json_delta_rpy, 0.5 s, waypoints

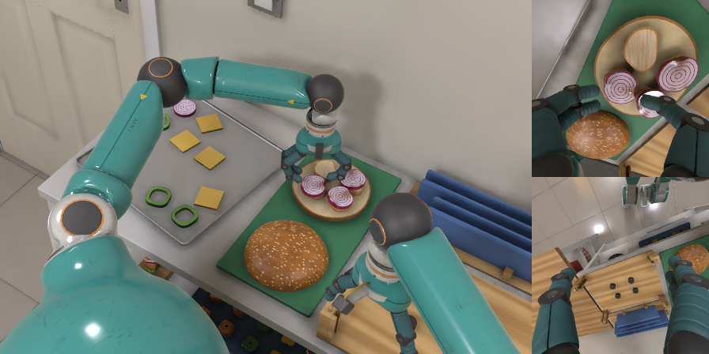R 323 -184 283, 0 0 -100, 0 100 0, 126, tips 0 -75 146, 12 74 147, -12 74 147. L 584 204 76, 1 0 -100, 74 -67 1, 51, tips 0 34 131, 12 -33 132, -12 -33 132. Base. Camera -149 -472 1168, 44 50 -74, 78 -63 4

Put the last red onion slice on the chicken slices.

{"right": {"position": {"x": -0.1, "y": 0.0, "z": 0.0}}, "left": {"position": {"x": -19.7, "y": 156.6, "z": 13.5}, "rotation": {"roll": 0.4, "pitch": 0.0, "yaw": 34.4}, "grip": 0.41, "thumb": {"thumb_x": 0.0, "thumb_y": -0.1, "thumb_z": -0.1}, "index": {"index_x": 0.0, "index_y": -0.4, "index_z": 0.1}, "middle": {"middle_x": 0.0, "middle_y": 0.1, "middle_z": -0.1}}}
